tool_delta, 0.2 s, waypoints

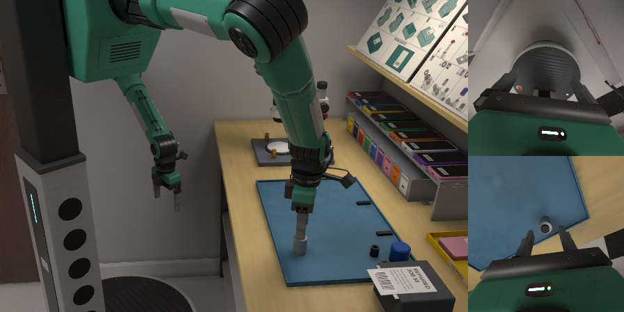R 168 610 905, 0 100 0, -25 0 -97, 52. L -221 842 1399, 0 100 0, 68 0 -73, 110. Base. Camera 1494, 1 43 90, 100 -2 0

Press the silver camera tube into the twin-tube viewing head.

R499498515500500500500 L500500500500500500500 B500500500
